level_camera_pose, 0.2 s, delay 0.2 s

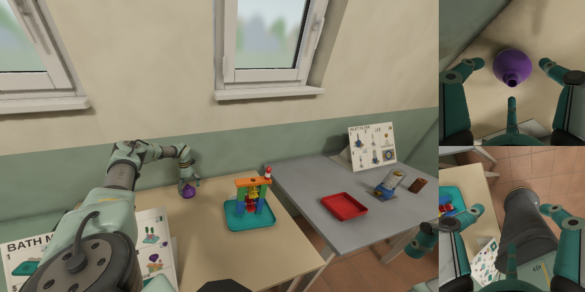R 305 277 69, 1 100 2, -38 2 -92, 104, tips 0 -60 147, 52 30 146, -52 30 147. L -187 627 624, 0 100 0, 99 0 14, 103, tips 0 59 147, 52 -30 147, -51 -30 147. Base. Head 41 30. Camera 686, 0 50 87, 100 0 0
R576569267501600502462502408104t500500500i500500500m500500500 L453657406500600500599500514103t500500500i500500500m500500500 B500500500 E500500

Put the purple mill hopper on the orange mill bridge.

Rt500499500 L453666406500600500599500514103i499500500
